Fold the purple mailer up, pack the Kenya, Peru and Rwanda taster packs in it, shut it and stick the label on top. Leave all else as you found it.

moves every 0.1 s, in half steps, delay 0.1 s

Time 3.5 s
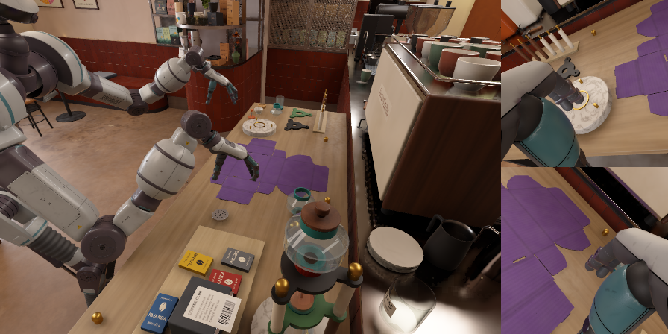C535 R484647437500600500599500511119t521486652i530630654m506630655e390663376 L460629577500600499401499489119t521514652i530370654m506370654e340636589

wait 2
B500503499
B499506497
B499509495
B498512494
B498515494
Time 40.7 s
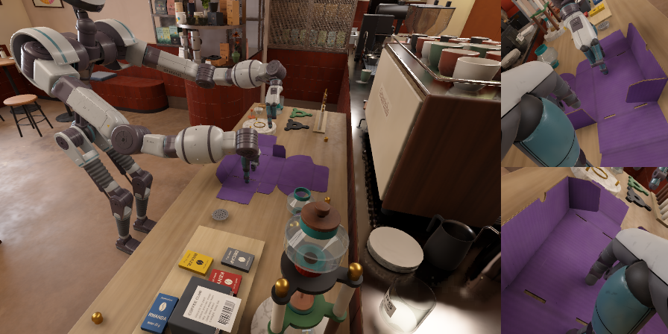C535 R500673476501600500529500596045t522513653i521603654m508554591e387625462 L525643549500600493506507600082t523512652i522374654m508446593e436611631

hold
hold
hold
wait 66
R499522496t500504499i500497500 L493510477502492500500t500492501i500503500
R497496494t500515498i501486499m500500498 L477512455504486500500t500489501i500506500
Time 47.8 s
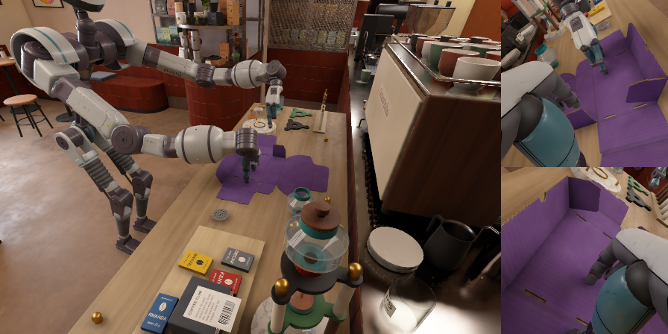C535 R500673476501600500529500596045t522513653i521603654m508554591e387625462 L525644549500600493506507600083t521514652i522375654m508446593e435612631

R493462491500506502500t502529495i503472497m500500496 L462514433506478501500t500487501i500509500e489524507
R488428486500516500500t503536492i505463493 L451506423506474501500t500489500i500508499e490520503
R474420483500534500500t503526493m500500496 L442508418506472501500t500489500i500509499
R460442479500550500500t498475503i497524500m500500505 L441514420506474501500t500493500i500505500
R470476482500538500500t498468501i497530497 L464514447502482500500t500493500i500505500
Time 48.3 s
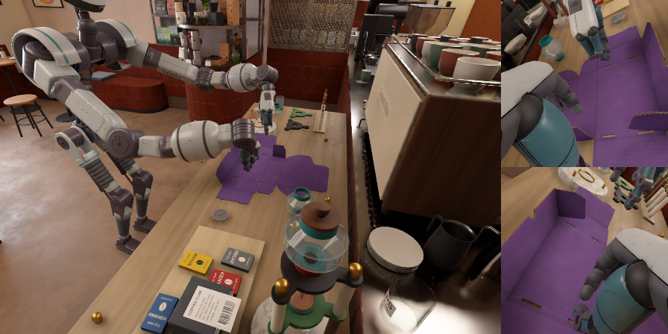C535 R497659473500600500544500590000t524549645i526568648m509554587e379631455 L514646531500600498485502599058t522495653i522389654m508446593e433618631

Rt499475492i498523490 L487510476t500496500m500500499
R502506500502502502500t502498483i502501484 Lt500487500i500513500m500500497
Ri502493489 Lt500499500i500502500m500500499
Rt501507493i501497495 Lt500501500i499500500
Rt500506498i500497499 Lt500504500
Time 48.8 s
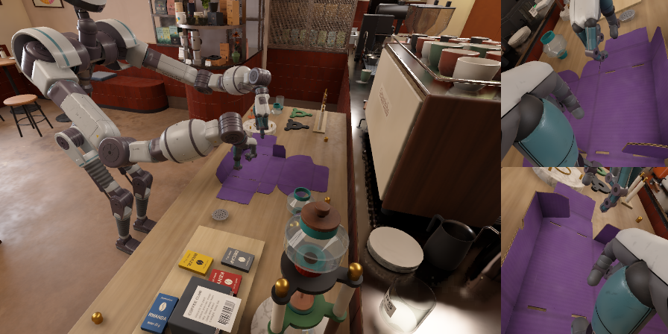C535 R495657472500600500555500584028t524524635i525590635m509554593e377633454 L511647527500600499480501598044t522486653i522398655m508446592e432619630

R498504500t500505499i501495499 Lm500500501
Rt501511496i502487496m500500497
Rt500496500i500499500m500500501
Rt500498500m500500501
hold
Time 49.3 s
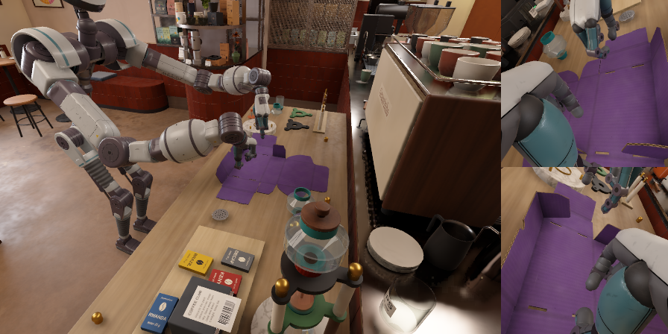C535 R494657472500600500555500584017t524531632i526583634m509554592e377633454 L511647526500600499480501598049t522489653i521394655m508446593e432619630

R498500500 L498500498
R479490493500524500500 L482518470500490500500
R454478484500560500500 L460546429502474500500
R430476477500582500500 L444570402504466500500
R425486487500580498500 L457576424502476500500
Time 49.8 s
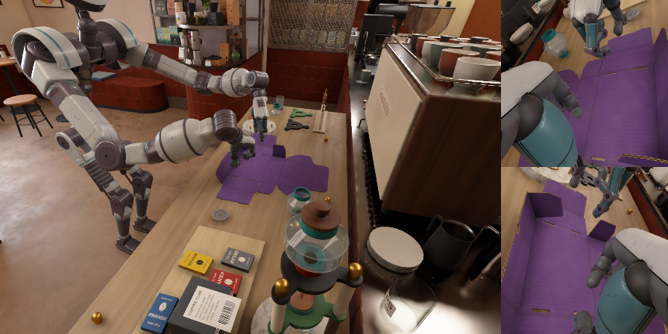C535 R489655470499600500575501567022t524529633i525587635m509554593e365642450 L506653518500600500469500595049t522489653i521394655m508446593e430624626

R425504501500570498500 L482586464
R428522513500564500500e419570516 L502594496500496500500
R431528518500562502500 L506584503
R444542513500556502500 L504562500
R459556505500546502500 L500546500
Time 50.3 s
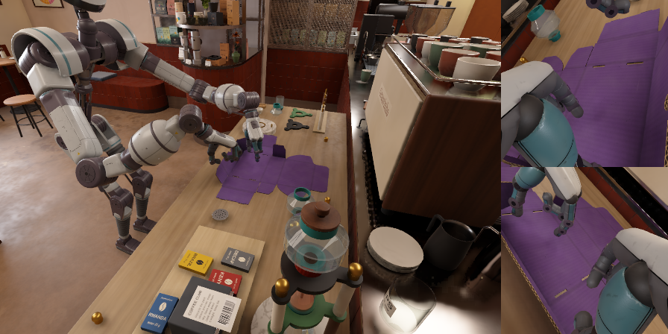C535 R470657471500600500599500513022t524529633i525587635m509554593e345659453 L503673511499600500461499592049t522489653i521394655m508446593e425632622

R486574498500528502500 L498540500
R513584494 L498552500i501499500
R529582492 L500554500
R531568490498498500500
R529540493498488500500 Lt501499501i502498501
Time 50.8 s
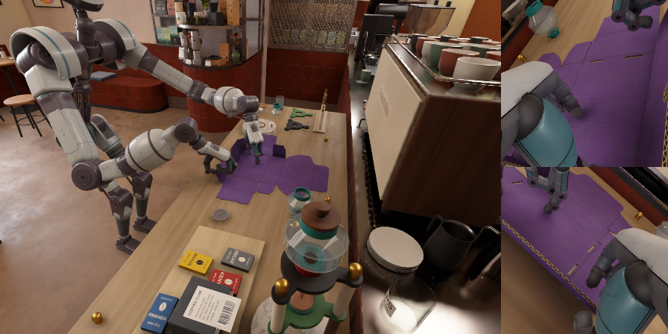C535 R469674470500600500600500496022t524529633i525587635m509554593e340664458 L503674510501600500461500592049t521491653i520396654m508446593e425633622

R527512495500476500500
R533492494500460500500 Li502497501
R539490493500450500500
R543488497500442500500 L500556502i503496501
R542488503502440500500 Lt502498501
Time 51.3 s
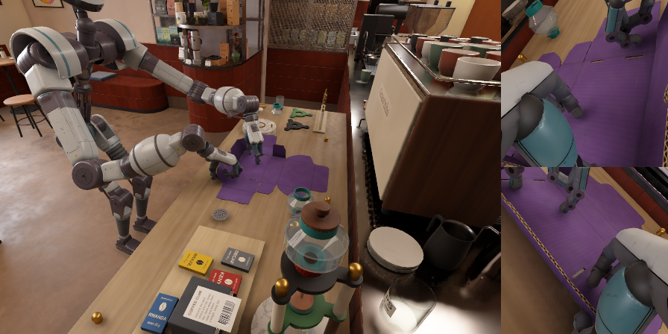C535 R476675469500600499597500525022t524528633i525587635m509554593e347657452 L503674510501600500461500592049t521490653i520396654m508446593e425633622

R539490511502440500500t500501500
R536492517502440502500 L498556502
R534492522504440502500t499501500 Li502495500
R531494526504440502500
R528496534503440504500t499501500
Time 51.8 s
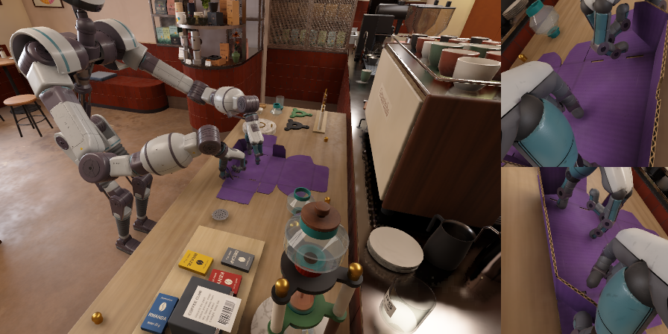C535 R483672473500600500571500571022t524529633i525587635m509554593e361645450 L503674510501600500461500592049t521490653i521396655m508446593e425633622

R525498539503442506500
R522502553507450511500t500502500 Li503494500
R518506565506462513500
R508510565506478515500 Lt501498500
R498516562504490513500m500499499 Li502494501
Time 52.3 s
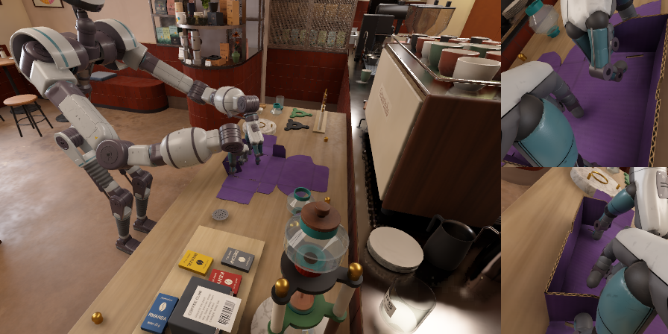C535 R486671488492600503534500594023t523528634i525587635m509555593e377636458 L503674510500600500461500592049t522490653i522396654m508446593e425633621

R490520547505498511500
R488516533t501502499
R492512513 Lt500498501
Rt501501499
Lt500499501
